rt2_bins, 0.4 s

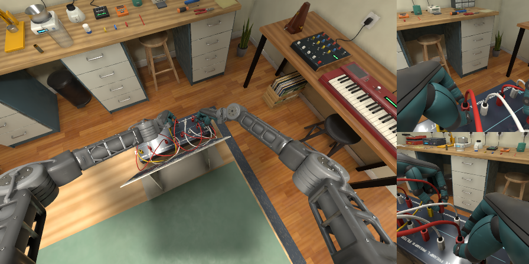R 597 -1 108, -30 46 -83, 81 59 4, 2, tips 15 35 124, 16 59 126, 6 45 63, -10 43 55. L 614 113 106, 11 -51 -86, -98 -21 0, 2, tips 15 -36 124, 16 -60 126, 7 -45 63, -10 -43 56. Base. Head 0 65. Camera 221 0 838, 42 0 -91, 0 -100 0

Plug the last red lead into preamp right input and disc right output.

0 128 128 121 128 128 128 254 128 128 128 128 128 128 128 128 128 128 128 128 128 128 121 130 128 128 255 128 128 128 128 129 128 128 128 128 128 128 128 128 128 128 128 128
